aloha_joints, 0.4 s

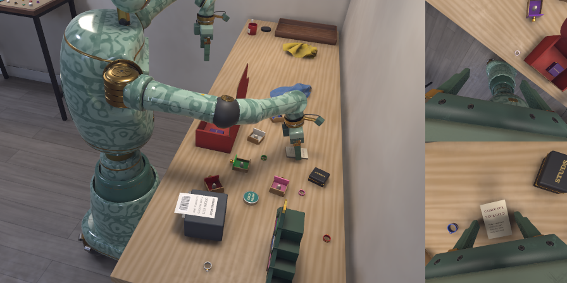R joints 95 27 -99 57 -122 81 -155, 679 -256 22, 25 -7 -97, -25 -97 1, 77. L joints 122 44 -90 123 150 -115 118, 380 158 225, 0 0 -100, 0 -100 0, 110. Torso joints 290. Base. Camera 188 -1160 854, 14 75 -64, 99 -15 4
[2.131, 0.762, -1.576, 2.150, 2.626, -2.007, 2.065, 1.00, 1.656, 0.468, -1.736, 0.992, -2.125, 1.408, -2.713, 0.70, 0.290, 0.000, 0.000, 0.000]

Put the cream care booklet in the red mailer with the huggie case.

[2.131, 0.762, -1.576, 2.149, 2.626, -2.007, 2.065, 1.00, 1.638, 0.464, -1.736, 0.985, -2.127, 1.390, -2.703, 0.70, 0.290, 0.000, 0.000, 0.000]
